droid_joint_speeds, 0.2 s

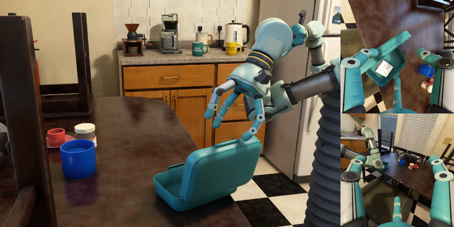R joints 36 27 3 132 -111 89 -105, 417 -95 359, 28 96 -7, 90 -29 -34, 142, tips 0 -82 147, 71 41 147, -71 41 147. L joints 58 6 51 131 11 -154 -149, 344 567 216, 23 55 -80, 31 74 59, 96, tips 0 56 147, 48 -28 147, -49 -28 147. Torso joints 303. Camera 55 1215 464, 54 -79 -30, -83 -56 0

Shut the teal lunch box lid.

[0.00, 0.00, 0.00, -0.01, 0.01, 0.00, -0.01, 0.00, 0.000, 0.000, 0.000, 0.000, 0.000, 0.000, 0.000, 0.000, 0.000, -0.79, -0.03, 0.06, 0.16, 0.34, 0.62, -0.01, 0.32, 0.000, 0.000, 0.000, 0.000, 0.000, 0.000, 0.000, 0.000, 0.000, 0.000]
